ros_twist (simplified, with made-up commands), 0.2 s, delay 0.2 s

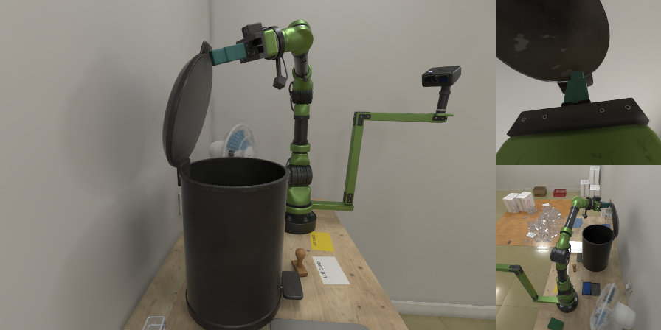R 393 -250 586, 48 -83 -29, 86 51 0, 0. Camera 945 -150 503, -96 -5 -26, -6 100 2

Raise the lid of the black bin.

twist: {linear: {x: 0.001, y: -0.048, z: 0.010}, angular: {x: -0.04, y: -0.04, z: 0.00}}
gripper: {position: 0.000}
